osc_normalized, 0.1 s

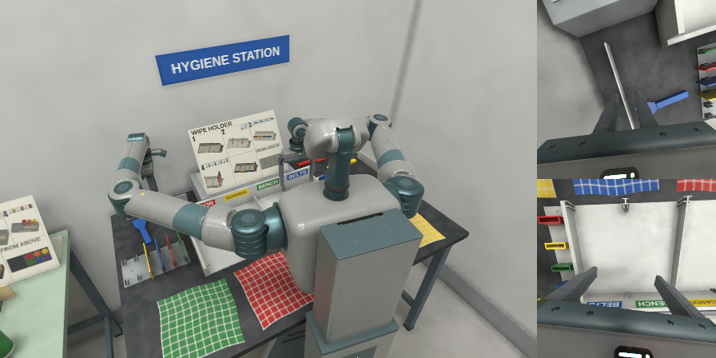R 518 -64 147, 0 0 -100, 0 100 0, 128. L 679 558 118, 0 0 -100, -100 -3 0, 33. Base. Camera -514 333 982, 78 -20 -60, -28 -96 -4

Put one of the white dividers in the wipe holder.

[0.000, 0.000, 0.000, 0.000, 0.000, 0.000, -1.00, 0.015, 0.016, -0.054, 0.001, 0.004, 0.036, 0.48, 0.000, 0.000, 0.000]
